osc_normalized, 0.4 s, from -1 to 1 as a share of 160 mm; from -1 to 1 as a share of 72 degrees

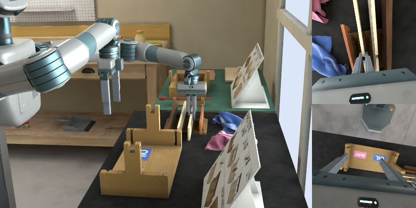R 499 -155 1096, 0 0 -100, 0 100 0, 128. L 738 348 869, 0 -1 -100, -100 0 0, 8. Base. Camera 865 -1544 1559, -14 94 -31, 99 14 -3

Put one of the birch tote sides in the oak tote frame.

[0.000, 0.000, 0.000, 0.000, 0.000, 0.000, -1.00, 0.001, -0.001, 0.055, 0.000, 0.000, 0.000, 1.00, 0.000, 0.000, 0.000]
